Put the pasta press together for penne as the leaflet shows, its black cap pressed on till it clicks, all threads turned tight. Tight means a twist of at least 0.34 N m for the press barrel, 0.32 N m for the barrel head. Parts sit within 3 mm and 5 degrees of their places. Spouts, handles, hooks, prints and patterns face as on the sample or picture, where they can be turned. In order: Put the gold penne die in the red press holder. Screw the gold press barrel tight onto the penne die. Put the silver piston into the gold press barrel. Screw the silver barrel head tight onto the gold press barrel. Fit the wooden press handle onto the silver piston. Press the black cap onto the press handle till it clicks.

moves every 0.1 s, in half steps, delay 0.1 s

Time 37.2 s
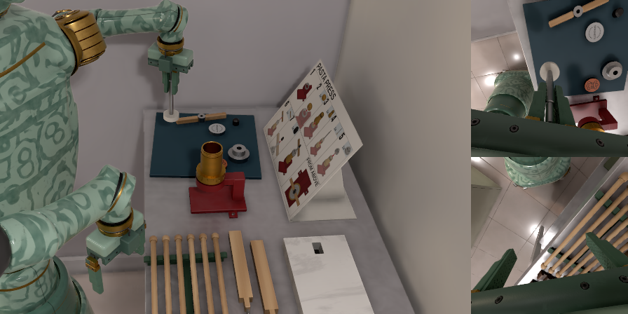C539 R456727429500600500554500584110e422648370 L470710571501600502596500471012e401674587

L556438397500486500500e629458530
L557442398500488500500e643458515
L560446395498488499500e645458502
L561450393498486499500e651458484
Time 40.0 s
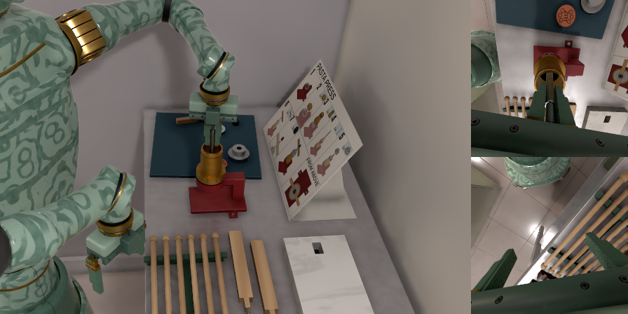C539 R456727429500600500554500584110e422648370 L498712518501600500600499495012e465652583

L499502502
hold
L499502502500500500522
hold
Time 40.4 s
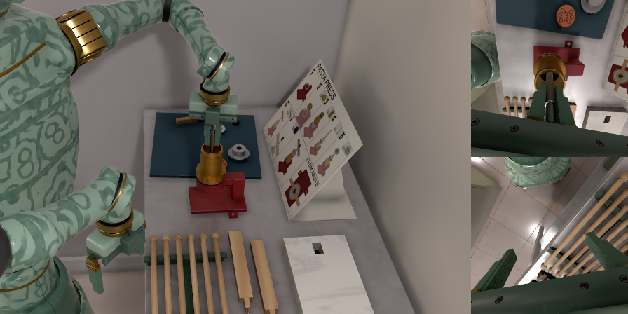C539 R456727429500600500554500584110e422648370 L498712518501600500600499495012e465652583

hold
hold
L500494500
L500476500
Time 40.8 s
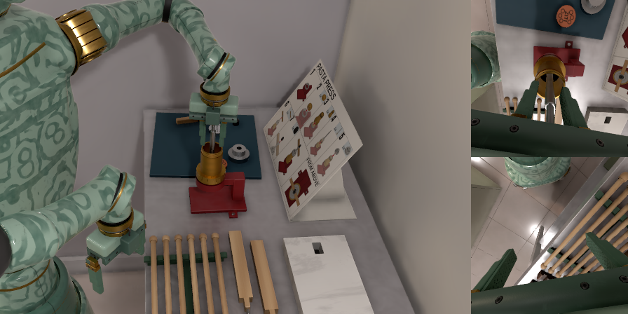C539 R456727429500600500554500584110e422648370 L498712518501600500600499495034e465652583

L500450500
L498416499500498500500
L500394503500496500500
L505412516500482500500
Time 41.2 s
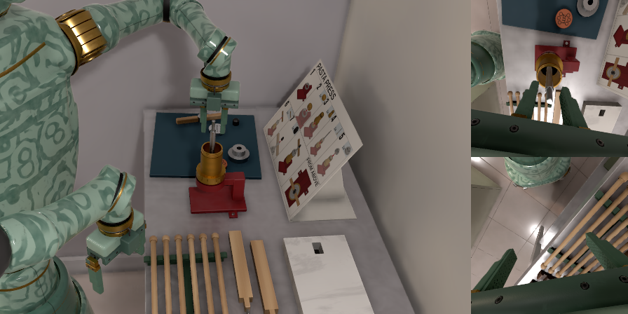C539 R456727429500600500554500584110e422648370 L499700518501600500600499496034e465652583

L514452535500464500500
L525508563500448500500
L536552583502440501500
L535580590502438501500
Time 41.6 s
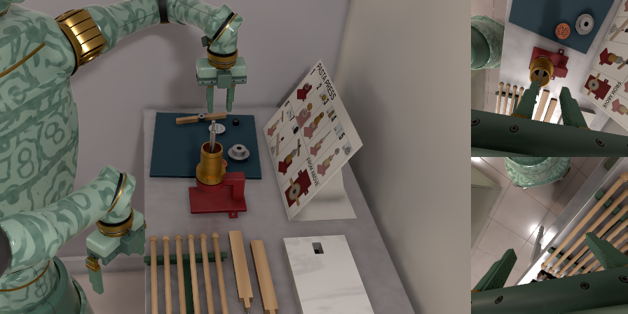C539 R456727429500600500554500584110e422648370 L503694527501600500597499524034e462654585

L535592588500436500525
L533598584501436498500
L532600581501436498500
L533604576501436498500
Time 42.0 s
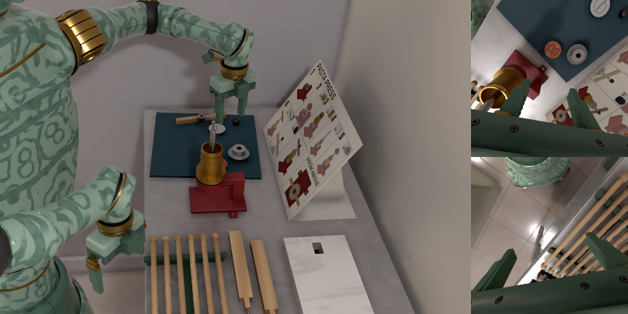C539 R456727429500600500554500584110e422648370 L510713545501600500577499564059e452664587

L531606573501436498500
L527602565501436498500
L523596554501440498500e498532489
L516576536501450498500
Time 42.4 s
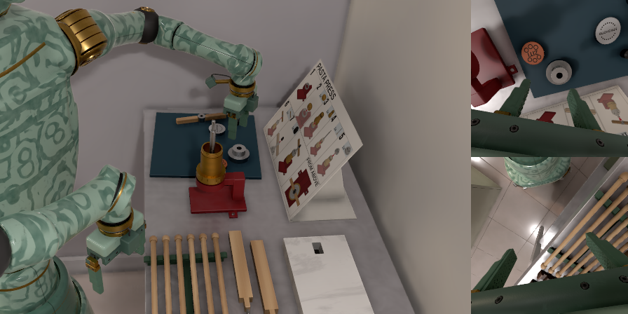C539 R456727429500600500554500584110e422648370 L517734560500600500540500592059e449671587

L509554519500464497500
L502526507500482497500
L499510502501494498500
L500500500
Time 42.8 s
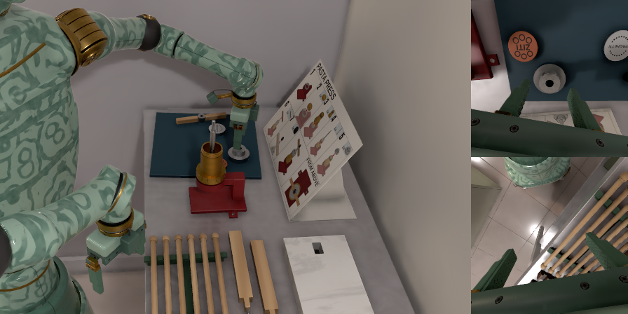C539 R456727429500600500554500584110e422648370 L518744564501600500519500598059e449675585

hold
hold
hold
L502512501
L503526500
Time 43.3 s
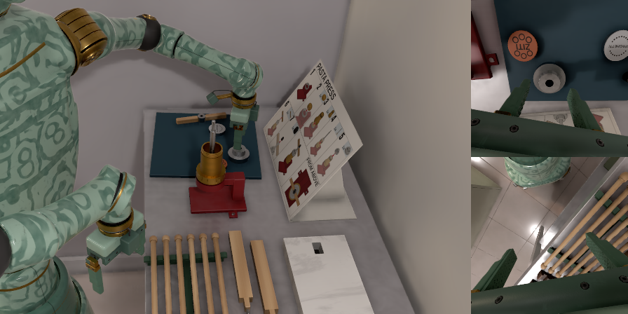C539 R456727429500600500554500584110e422648370 L518744564501600501519499598059e450675585

L503536500
L501536498
L498528499
L497518500
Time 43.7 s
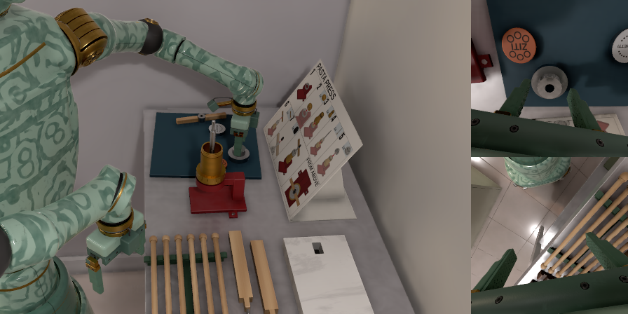C539 R456727429500600500554500584110e422648370 L519750564501600501519499598059e451677583

L500508500
hold
hold
L499498502500500500460
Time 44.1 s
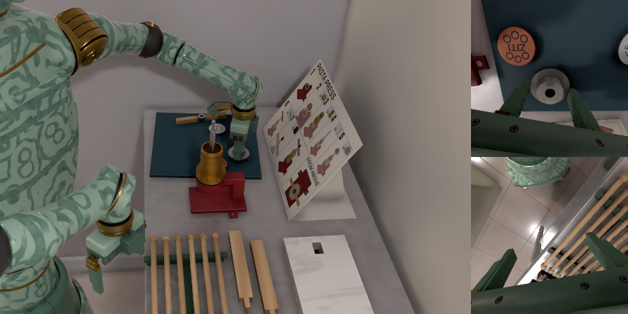C539 R456727429500600500554500584110e422648370 L519753564501600501519499598059e451679582

L499498502500500500460
L500498500500500500460
L498500499500500500463
hold
hold
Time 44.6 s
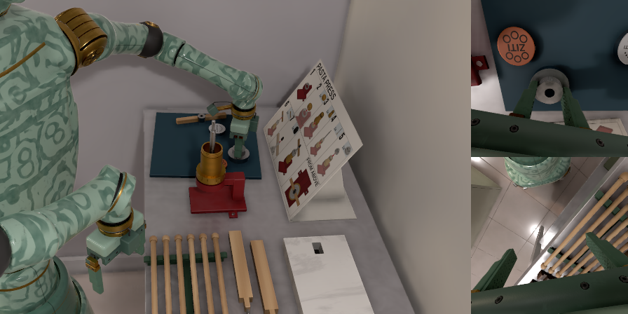C539 R456727429500600500554500584110e422648370 L519753564501600501519499598037e451679582

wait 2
L500478500500494500500
L500452500500484500500
L500418500498476499500
L498394499500470500500e491462518
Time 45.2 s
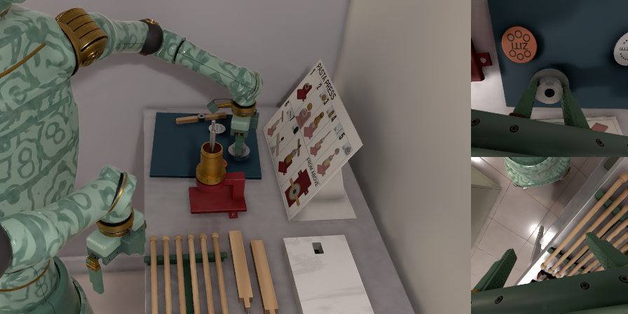C539 R456727429500600500554500584110e422648370 L519749564501600501514499599037e451676584

L498378493500468500500
L495376484500468500500
L488380469500468500500
L480384456500466500500
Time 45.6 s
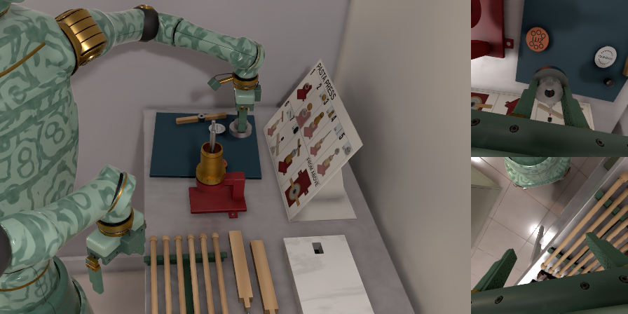C539 R456727429500600500554500584110e422648370 L518726562502600500492500600037e449668587

L475392439499466502500e516470502
L471400429499466502500e525474496
L466408421500468500500e529474494
L463414416500468500500e536462492
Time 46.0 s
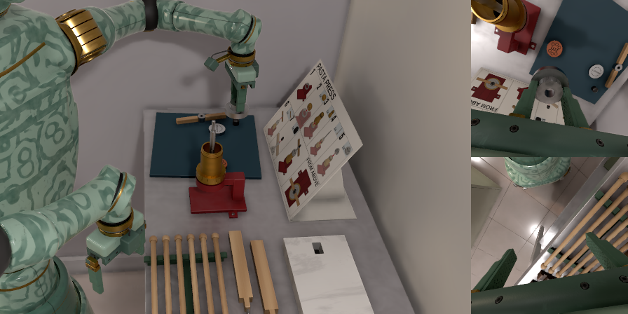C539 R456727429500600500554500584110e422648370 L513704550502600500469500595037e451662588

L460422409499466502500e544454488
L458430405499466502500e550452482
L458448405499466502500e552460476
L462468413499468502500
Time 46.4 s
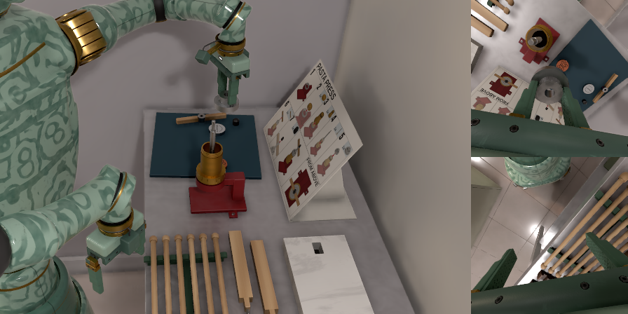C539 R456727429500600500554500584110e422648370 L505688532501600501447500585037e460653586

L472492437500474500500
L481510461498482499500
L490512483497490500500
L496504495
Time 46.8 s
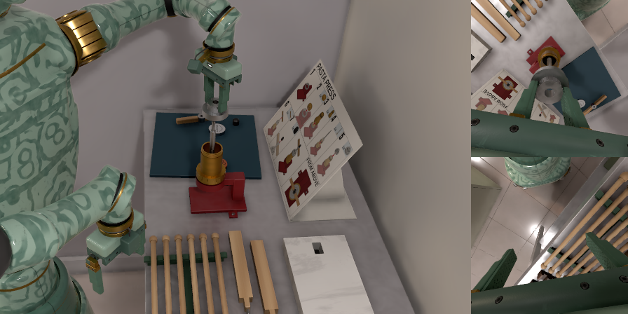C539 R456727429500600500554500584110e422648370 L499686519501600501433500574037e467648582

hold
hold
hold
hold
L498506499
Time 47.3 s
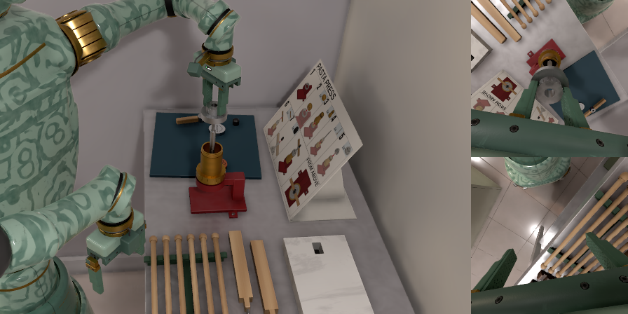C539 R456727429500600500554500584110e422648370 L499687518501600500431501573037e467648582

L498514499
L497528500
L497540500
L499554502
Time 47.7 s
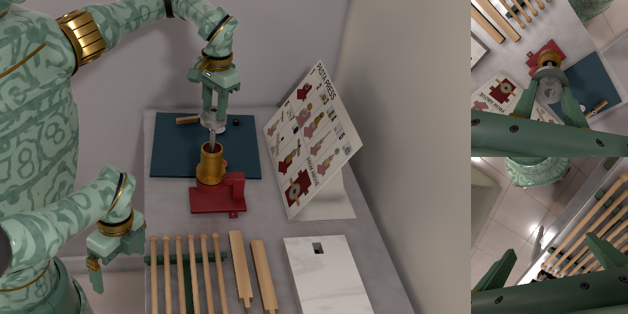C539 R456727429500600500554500584110e422648370 L498691518501600500431501573037e466649582

L500562500
L498560499501500498500e494516501
L498552499e497516500
L498542499
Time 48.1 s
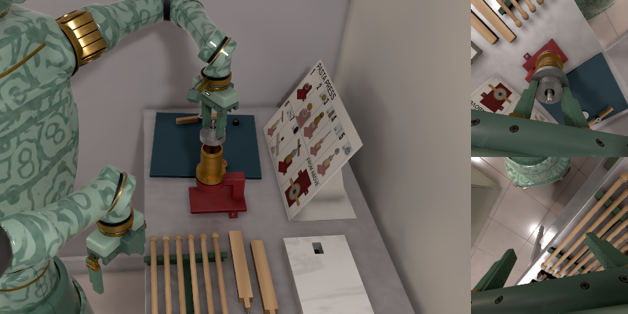C539 R456727429500600500554500584110e422648370 L499704518501600501431500573037e465651583

L499534502
L499522502
L498514499500504500500
L498506499500530500500
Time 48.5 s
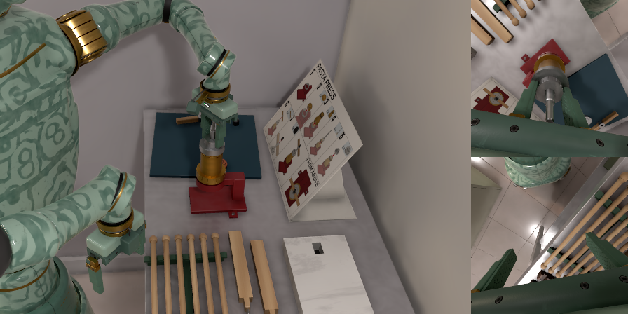C539 R456727429500600500554500584110e422648370 L499711518501600500432501573037e465653583

L498500499500560500500
L498500499500586500500
L497500500500600500500
L497500500502606501500
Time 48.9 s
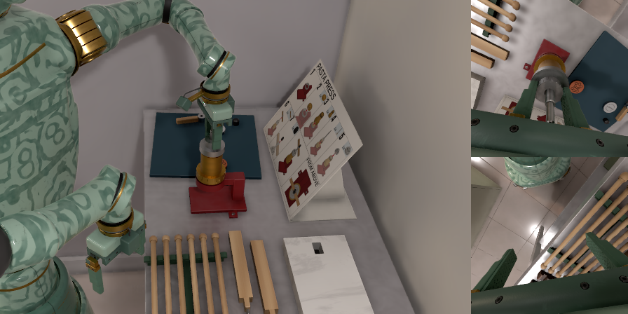C539 R456727429500600500554500584110e422648370 L499711518502600500472500596037e465653583

L497500500502608501500
L497500500502608501500
L497500500502608501500
L497500500502608501500
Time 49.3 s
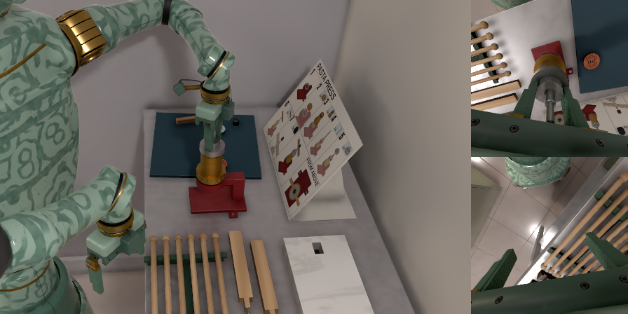C539 R456727429500600500554500584110e422648370 L499711518502600500547500588037e465654583

L497500500502608501500e504494498
L497500500503608500500
L497500500503608500500
L499500502503608500500
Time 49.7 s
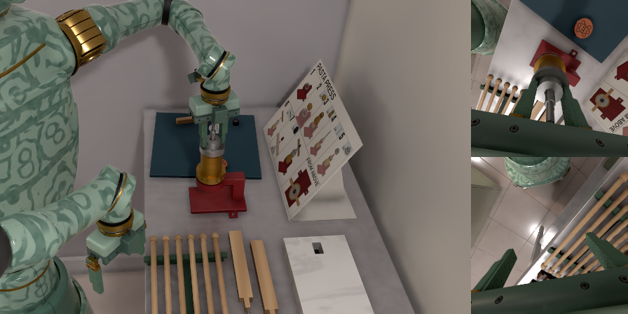C539 R456727429500600500554500584110e422648370 L499712518501600499595499530037e465654583

L499500502503608500500
L499500502503608500500
L499500502501610498500
L499500502501608498500
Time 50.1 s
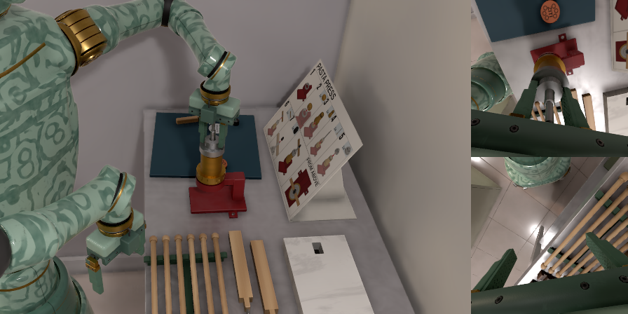C539 R456727429500600500554500584110e422648370 L499712518501600500589499454037e465655583

L500500500501608498500e503494500
L500500500501608498500
L500500500501608498500
L500500500501608498500
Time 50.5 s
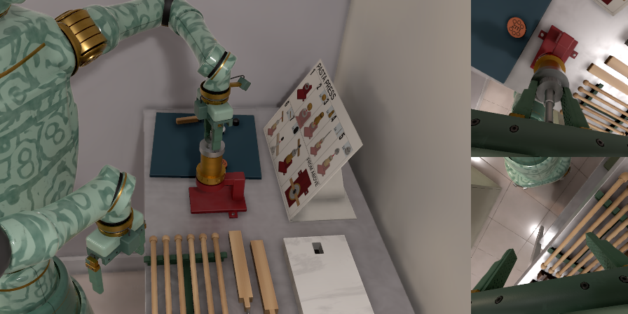C539 R456727429500600500554500584110e422648370 L498712518500600500532500405037e465655583

L500500500501608498500
L500500500501608498500
L500500500500608497500
L500500497500608497500
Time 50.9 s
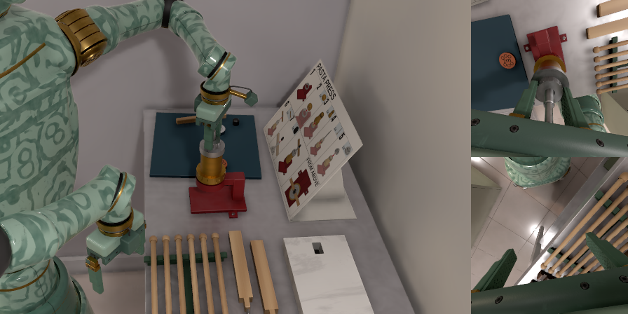C539 R456727429500600500554500584110e422648370 L498712518500600500456501410037e465656582

L500500497501608498500
L500500497500610500500
L500500497500604500500
L500500497500588500500
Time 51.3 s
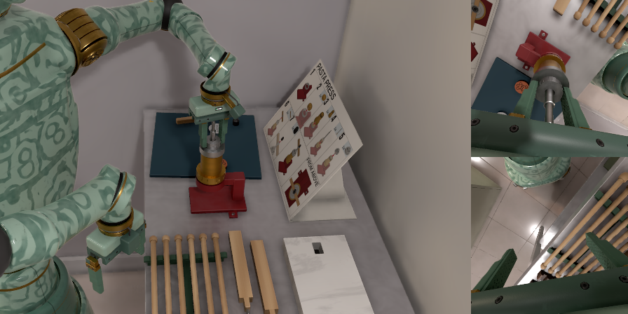C539 R456727429500600500554500584110e422648370 L499712518501600501406501467037e465658582

L500500497500568500500
L498500496500538500500
hold
hold
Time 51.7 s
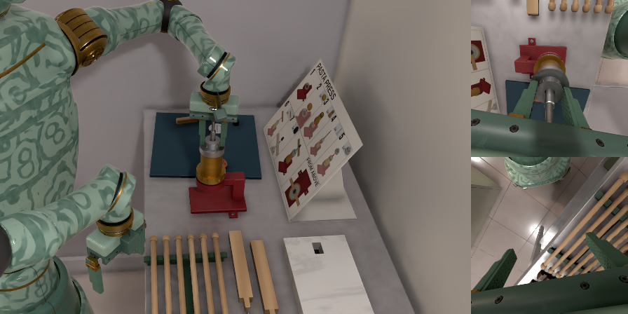C539 R456727429500600500554500584110e422648370 L499712518501600501400501507037e465659582

L498502496500500500519
hold
hold
hold
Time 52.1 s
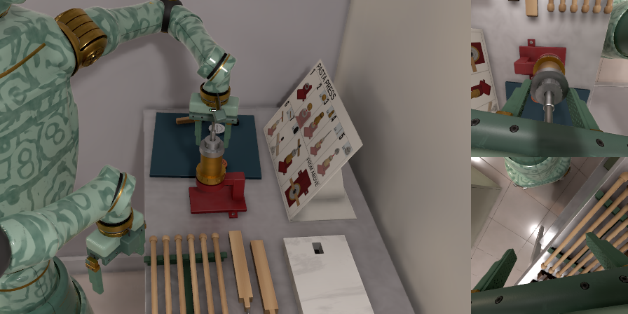C539 R456727429500600500554500584110e422648370 L499712518501600501400501508056e465659582

L499498502498494499500
L499498502498470499500
L499498502500440500500
L500498500500416500500
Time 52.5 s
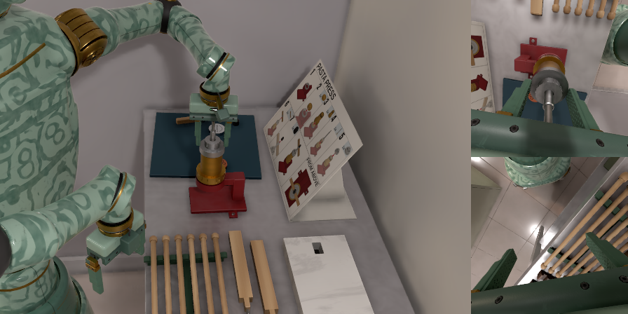C539 R456727429500600500554500584110e422648370 L498712518501600500400501493056e464660582

L500496500500400500500
L500496500500394500500
L500496500500392500500
L500498500500392500500
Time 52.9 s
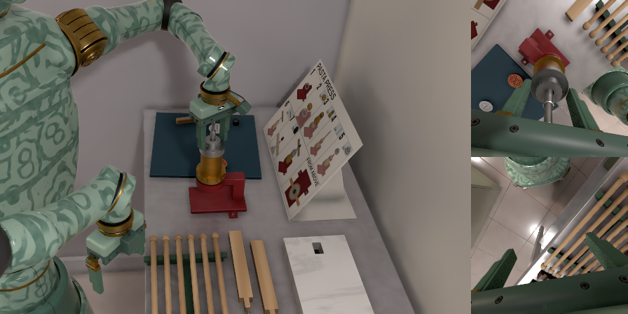C539 R456727429500600500554500584110e422648370 L499712518501600500429501430056e465658582

L499498502500394500500
L499498502500394500500
L498496499500394500500
L498498499500392500500
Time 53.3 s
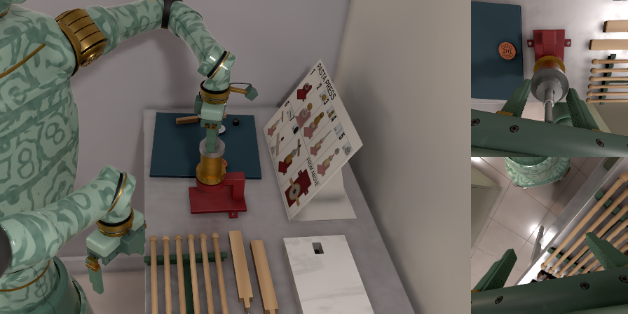C539 R456727429500600500554500584110e422648370 L499711518501600500498500400056e465656583

L500498500500394500500
L499500502500392500500
L499500502500392500500
L500500500500392500500
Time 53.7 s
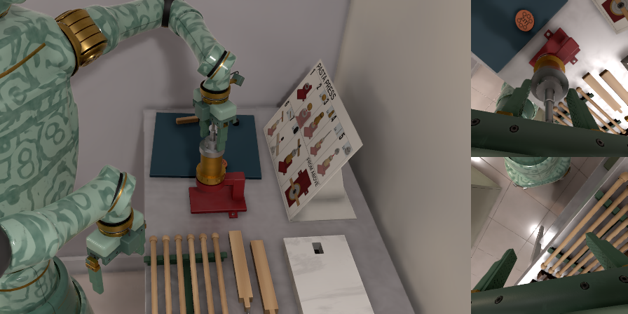C539 R456727429500600500554500584110e422648370 L499711518501600500568499427056e465655583

L500498500500394500500
L500498500500394500500
L497498500500394500500
L497500500500394500500
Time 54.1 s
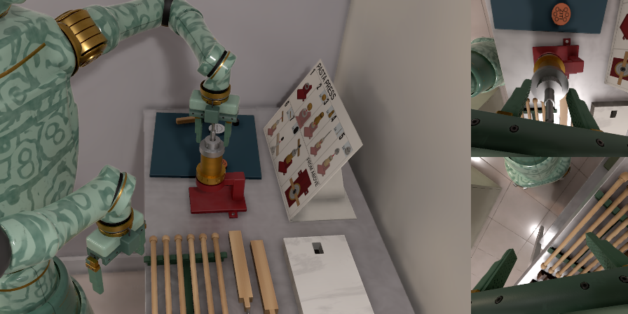C539 R456727429500600500554500584110e422648370 L499711518501600500600499495056e465655583

L500500500500392500500
L500500500500392500500
L500498500500392500500
L498498499500394500500
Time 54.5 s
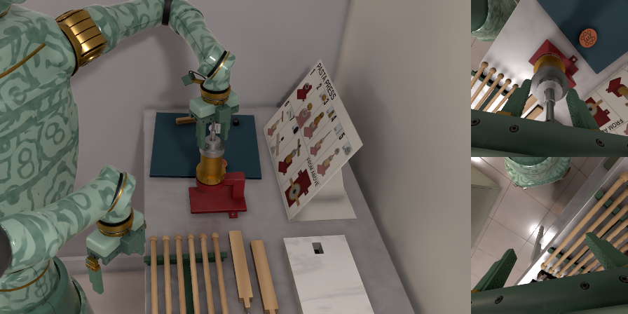C539 R456727429500600500554500584110e422648370 L499711518501600500575499566056e465654583

L500498500500394500500e502490501
L499500502500394500500
L499500502500394500500
L498502499498394499500
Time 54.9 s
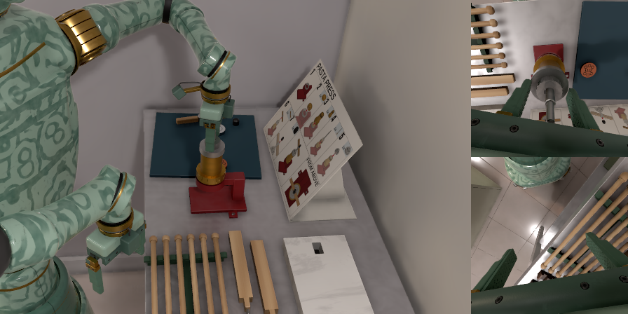C539 R456727429500600500554500584110e422648370 L499711518501600501508499600056e465653583

L498502499498394499500
L497500500500392500500
L499500502500396500500
L500502500500412500500
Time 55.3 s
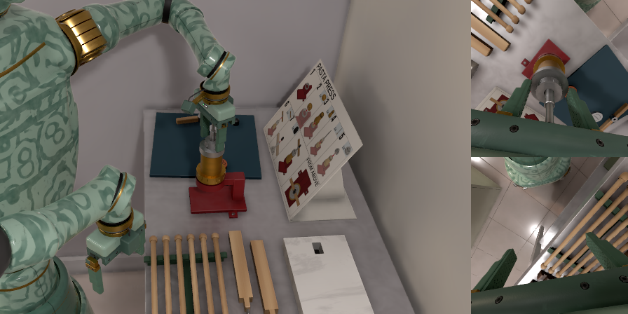C539 R456727429500600500554500584110e422648370 L498712518501600500436500577056e465653583

L500502500500434500500
L500500500500464500500
hold
hold
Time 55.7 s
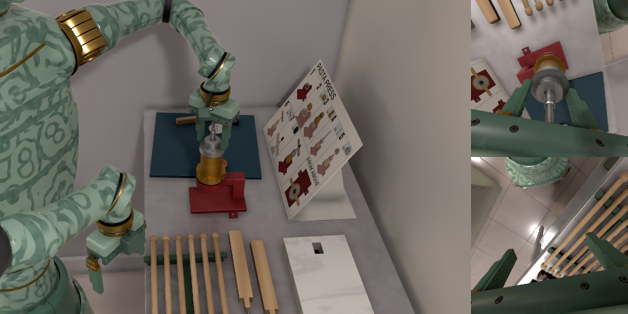C539 R456727429500600500554500584110e422648370 L499712518501600500411500546056e465652583

L500498500500500500460
L498498499500500500460
L497500500500500500460
hold
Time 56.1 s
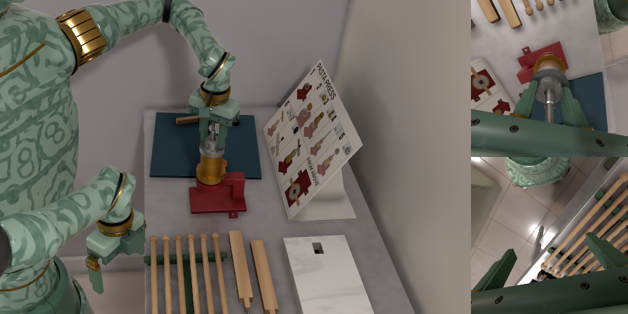C539 R456727429500600500554500584110e422648370 L499712518501600500411500546037e465652583

L498500499500506500500
L498500499500532500500
L498500499500562500500
L498500499500590500500
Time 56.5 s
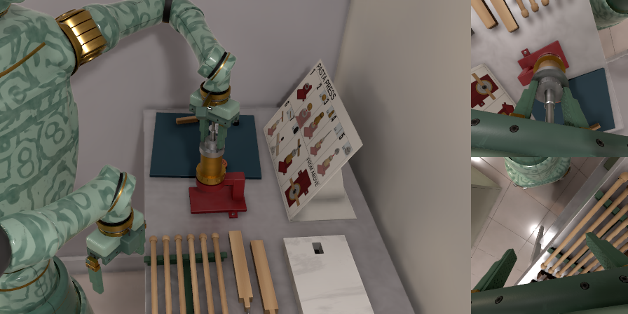C539 R456727429500600500554500584110e422648370 L499712518501600500419500559037e466652583

L497500500500604500500
L497500500500612500500e499498502
L498500499500612500500
L498500499500612500500
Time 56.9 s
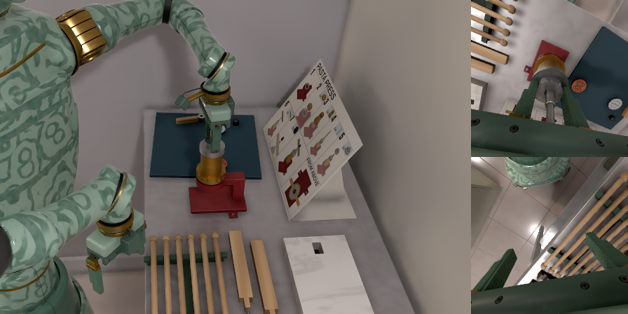C539 R456727429500600500554500584110e422648370 L499712518501600500481500598037e465653583

L498500499500612500500
L497500500500614500500
L497500500500614500500
L497500500500612500500
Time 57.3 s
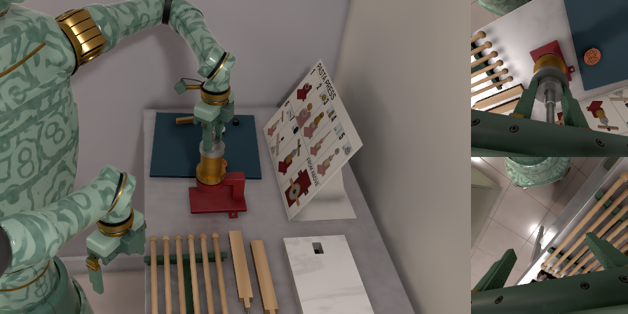C539 R456727429500600500554500584110e422648370 L499712518501600500558499582037e465653583

L497500500500614500500
L498500499500614500500
L498500499501614498500e503494500
L497500500501612498500
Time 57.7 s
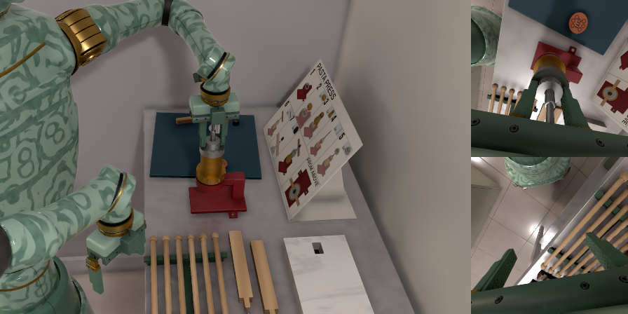C539 R456727429500600500554500584110e422648370 L499712518501600500599499514037e465655583

L499500502501612498500
L500500500501612498500
L500500500501612498500
L500500500501612498500
